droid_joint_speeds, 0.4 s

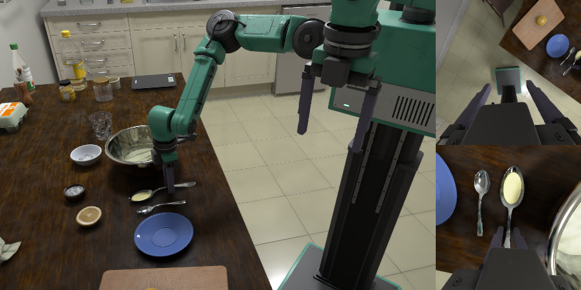R joints 16 91 -57 99 83 -49 40, 320 -493 18, 0 0 -100, -48 -88 0, 22. L joints 121 16 -87 98 121 -96 85, 389 -36 396, 0 0 -100, 0 -100 0, 80. Torso joints 788. Camera 877 99 682, -68 -50 -54, -59 81 0

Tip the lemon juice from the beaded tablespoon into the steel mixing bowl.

[0.00, 0.00, 0.00, 0.00, 0.01, -0.01, -0.01, 0.84, 0.00, 0.00, 0.00, 0.00, 0.00, 0.00, 0.00, 0.00, 0.000]
